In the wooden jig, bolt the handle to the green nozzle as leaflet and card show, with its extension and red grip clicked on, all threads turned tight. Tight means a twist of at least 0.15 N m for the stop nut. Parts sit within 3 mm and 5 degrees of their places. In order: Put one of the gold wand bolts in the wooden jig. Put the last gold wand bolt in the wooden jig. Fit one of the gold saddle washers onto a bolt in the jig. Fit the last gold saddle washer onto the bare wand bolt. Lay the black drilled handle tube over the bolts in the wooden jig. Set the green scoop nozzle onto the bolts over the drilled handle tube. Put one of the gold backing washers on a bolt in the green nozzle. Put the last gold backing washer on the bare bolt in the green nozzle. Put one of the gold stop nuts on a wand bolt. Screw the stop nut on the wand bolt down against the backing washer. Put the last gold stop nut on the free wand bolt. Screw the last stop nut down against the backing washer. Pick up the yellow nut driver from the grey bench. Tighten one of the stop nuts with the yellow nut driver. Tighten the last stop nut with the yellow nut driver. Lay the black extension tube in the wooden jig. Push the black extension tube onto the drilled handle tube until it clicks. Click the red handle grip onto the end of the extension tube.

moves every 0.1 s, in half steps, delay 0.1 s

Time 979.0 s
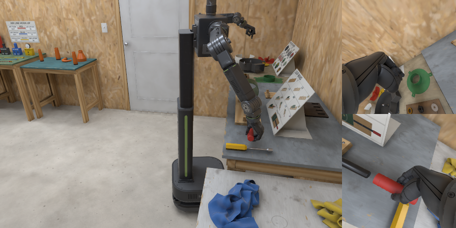C526 R591662523468588536587542474022t512520605i517554605m504554605r490551602l477553592e550556541 L658585780521598501402521499000t517463568i515462604m505464563r491466555l481468550e554550798

R501512513e515504497
R502516517503496497500e530498495
R502518517503496497500e543494493
R502516519
R504510519502498498500
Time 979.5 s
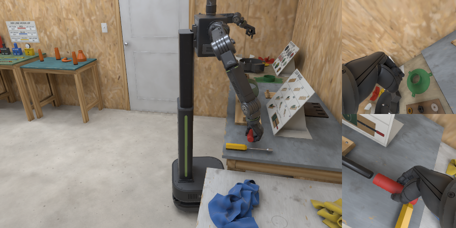C526 R592665526469587537588541477022t512520605i517554605m504554605r490551602l477553592e554556540 L658585780521598501402521499000t517463568i515462604m505464563r491466555l481468550e554550798

R502504517
hold
hold
hold
hold
hold
